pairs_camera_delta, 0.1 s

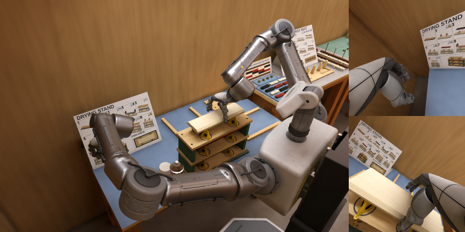R 205 -6 1258, -2 77 63, -53 -54 65, 96, tips 10 -5 134, 26 107 135, 7 107 135, -11 44 70. L -284 166 1087, 1 79 62, 95 18 -24, 39, tips 14 -23 134, 25 -78 136, 7 -79 135, -11 -44 71. Base. Camera 1085, -1 -78 -62

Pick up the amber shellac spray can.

R: position x=+1 y=-18 z=-15 rotation rx=+0.0 ry=+0.1 rz=+0.0 thumb thumb_x=+0 thumb_y=+0 thumb_z=+0 index index_x=+0 index_y=+0 index_z=+0 middle middle_x=+0 middle_y=+0 middle_z=+0 ring ring_x=+0 ring_y=+0 ring_z=+1 | L: position x=+0 y=+0 z=+0 thumb thumb_x=+0 thumb_y=+0 thumb_z=+0 index index_x=+0 index_y=+0 index_z=+0 middle middle_x=+0 middle_y=+1 middle_z=+0 ring ring_x=+0 ring_y=+0 ring_z=+0 | base forward=+0 left=+0 turn_left=+0.0
